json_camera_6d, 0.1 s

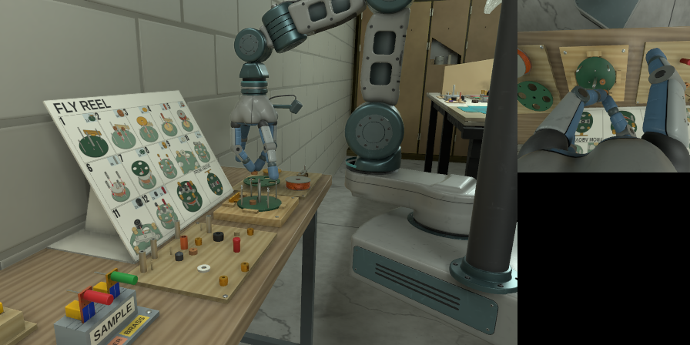R -9 -19 889, 1 97 24, -91 10 -40, 0, tips 0 -6 157, 98 0 156, 0 8 157, -98 0 156. Base. Camera 317, -1 -97 -25
{"arm": {"position": [-0.009, -0.019, 0.889], "rotation": [0.410, 0.219, -0.885, -0.912, 0.104, -0.397], "gripper": 0.000, "thumb": [0.000, -0.006, 0.157], "index": [0.098, 0.000, 0.156], "middle": [0.000, 0.008, 0.157], "ring": [-0.098, 0.000, 0.156]}, "base": [0.000, 0.000, 0.000]}

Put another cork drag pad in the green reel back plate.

{"arm": {"position": [-0.003, -0.009, 0.928], "rotation": [0.427, 0.226, -0.876, -0.904, 0.111, -0.412], "gripper": 0.000, "thumb": [0.000, 0.003, 0.152], "index": [0.097, 0.000, 0.156], "middle": [0.000, -0.006, 0.149], "ring": [-0.097, 0.000, 0.156]}, "base": [0.000, 0.000, 0.001]}
